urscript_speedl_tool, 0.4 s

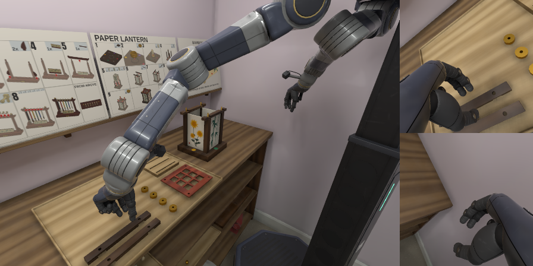R 457 280 947, 0 100 0, 3 0 100, 34, tips 15 23 125, 24 71 126, 6 71 125, -10 40 67, -21 39 60. L -185 423 394, 15 99 -3, 80 -13 -59, 30, tips 15 -24 125, 24 -69 125, 6 -69 126, -10 -40 66, -21 -39 60. Base. Camera 498, 1 41 91, 100 -3 0

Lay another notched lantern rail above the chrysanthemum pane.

speedl(in_tool([0.000, 0.000, 0.000, 0.00, 0.00, 0.00]), a=5) # right
rq_move(165) # right
set_thumb([0.000, 0.000, 0.000]) # right
set_index([0.000, 0.000, 0.000]) # right
set_middle([0.000, 0.000, 0.000]) # right
set_ring([0.000, 0.000, 0.000]) # right
set_little([0.000, 0.000, 0.000]) # right
speedl(in_tool([-0.048, -0.017, -0.005, 0.29, -0.14, 0.05]), a=5) # left
rq_move(175) # left
set_thumb([0.000, 0.000, 0.000]) # left
set_index([0.000, 0.000, 0.000]) # left
set_middle([0.000, 0.000, 0.000]) # left
set_ring([0.000, 0.000, 0.000]) # left
set_little([0.000, 0.000, 0.000]) # left
set_base([0.000, 0.000, 0.000])
